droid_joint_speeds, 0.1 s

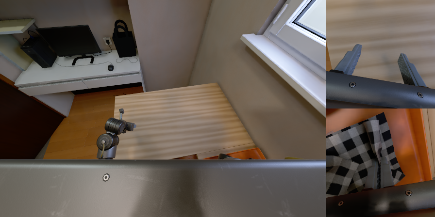R joints 15 1 116 87 -72 -88 -133, 177 -562 34, 30 -1 -96, 95 -3 30, 3. L joints -10 0 0 118 -18 -83 8, 419 234 146, 42 -3 -91, -17 -98 -5, 70. Torso joints 943. Base. Head 0 58. Camera 119 0 844, 53 0 -85, 0 -100 0

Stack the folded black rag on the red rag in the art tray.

[0.13, -0.03, 0.21, 0.03, 0.40, 0.02, -0.58, 0.96, -0.01, -0.02, 0.04, -0.01, -0.01, 0.01, -0.03, 0.36, 0.002, 0.000, 0.000, 0.00, 0.00, 0.00]
